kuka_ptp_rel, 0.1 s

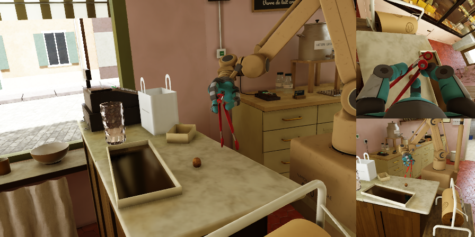R joints 43 17 137 60 100 -12, 450 -136 205, 46 74 -50, 87 -48 9, 28, tips 0 -28 119, 19 11 117, -19 11 117. Torso joints 198. Camera 747 740 410, -17 -95 -26, -98 19 -7

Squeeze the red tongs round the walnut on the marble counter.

PTP_REL {A1 3.08, A2 1.76, A3 2.84, A4 5.43, A5 -0.08, A6 0.92}
GRIP(13.1)
